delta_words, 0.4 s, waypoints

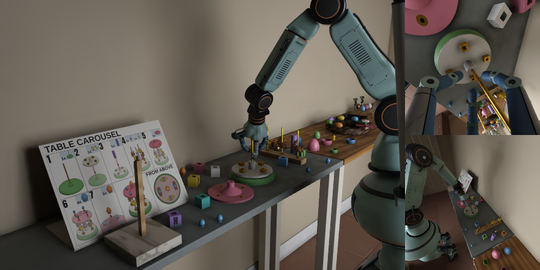R 186 438 1368, 0 90 44, 3 -44 90, 40, tips 0 -28 147, 24 14 147, -24 14 147. Base. Camera 1354, -1 26 97, 100 2 0

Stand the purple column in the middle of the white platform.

R right 28 up 39 near 13 tipnear 1 close 1t500501500i500501500m500501500
